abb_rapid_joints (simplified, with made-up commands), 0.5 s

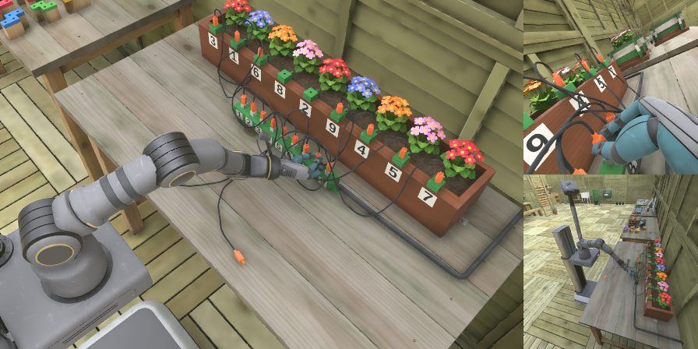R joints 18 65 22 86 34 -60 49, 689 -105 71, 97 6 -25, 5 -100 -4, 7, tips 15 25 105, 18 44 106, 4 45 105. Torso joints 565. Base. Camera 56 -599 1035, 40 45 -79, 75 -66 0
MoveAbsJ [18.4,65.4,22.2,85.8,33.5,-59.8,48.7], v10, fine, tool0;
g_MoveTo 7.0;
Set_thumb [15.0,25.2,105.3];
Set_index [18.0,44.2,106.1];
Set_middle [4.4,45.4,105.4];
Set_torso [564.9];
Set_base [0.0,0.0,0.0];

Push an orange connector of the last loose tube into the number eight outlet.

MoveAbsJ [18.5,65.3,22.2,85.6,33.5,-59.7,48.7], v10, fine, tool0;
g_MoveTo 35.0;
Set_thumb [12.1,12.9,104.2];
Set_index [18.8,64.1,106.2];
Set_middle [3.6,63.2,105.5];
Set_base [0.0,-0.1,0.0];
